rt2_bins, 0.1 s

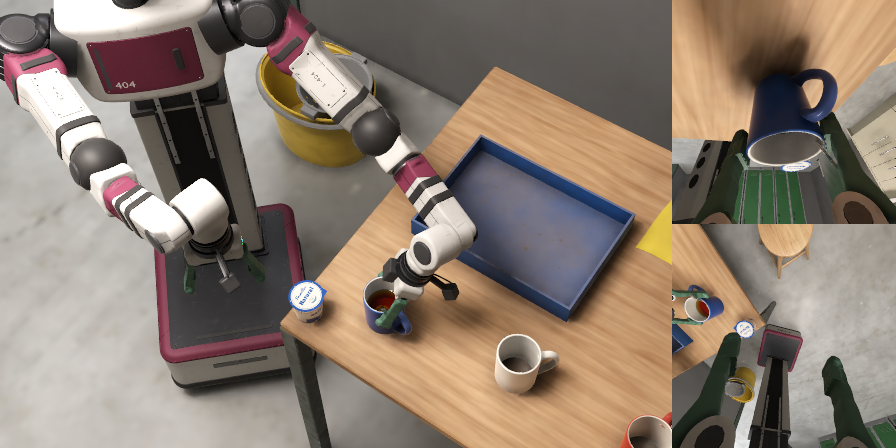R 509 86 348, 0 0 -100, 0 -100 0, 100. L 452 355 79, -9 -41 -91, 98 -21 0, 83. Camera 1347 245 1760, -54 2 -84, 15 99 -7

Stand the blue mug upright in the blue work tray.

0 128 128 128 128 128 128 0 128 128 131 128 128 128 87
